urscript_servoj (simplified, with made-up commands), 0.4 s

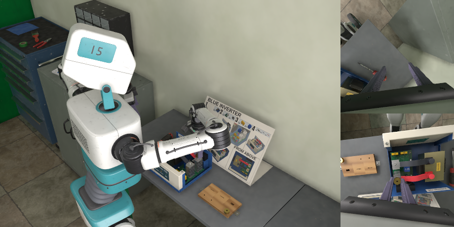R joints 100 25 -109 98 -83 74 -105, 449 -90 126, 0 0 -100, 8 100 0, 25. L joints 95 88 -96 141 -109 84 -151, 358 354 177, 32 12 -94, 39 89 24, 80. Torso joints 378. Base. Camera -339 -1123 1285, 43 69 -58, 84 -55 -4
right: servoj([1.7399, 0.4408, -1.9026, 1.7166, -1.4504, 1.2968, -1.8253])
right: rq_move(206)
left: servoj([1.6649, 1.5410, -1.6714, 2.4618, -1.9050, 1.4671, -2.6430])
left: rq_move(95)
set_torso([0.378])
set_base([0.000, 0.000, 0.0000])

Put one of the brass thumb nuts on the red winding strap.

right: servoj([1.7263, 0.4346, -1.9100, 1.7111, -1.4632, 1.2873, -1.8218])
right: rq_move(255)
